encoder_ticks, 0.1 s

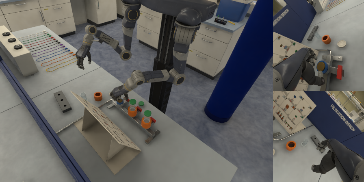R joints 28 12 2 115 25 -98 -34, 422 -296 217, 0 0 -100, 96 26 0, 57, tips 14 10 125, 24 82 126, 6 82 125, -10 40 66, -22 39 60. L joints 24 -1 -43 103 19 -70 -33, 393 28 99, 0 0 -100, -64 77 0, 27, tips 16 -17 107, 16 -76 108, 6 -43 74, -10 -41 66, -21 -39 59. Torso joints 765. Base. Camera 874 627 895, -53 -50 -68, -71 70 4
2362,2182,2067,3361,2333,931,1656,57,14,10,125,24,82,126,6,82,125,-10,40,66,-22,39,60,2326,2032,1563,3218,2260,1248,1667,27,16,-17,107,16,-76,108,6,-43,74,-10,-41,66,-21,-39,59,765,0,0,2048

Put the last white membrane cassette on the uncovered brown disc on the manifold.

2362,2182,2066,3361,2333,931,1656,57,15,11,125,24,82,126,6,82,125,-10,40,66,-21,39,60,2315,2062,1558,3261,2264,1192,1708,27,16,-18,107,16,-76,108,6,-43,75,-10,-40,65,-22,-39,58,765,0,0,2048
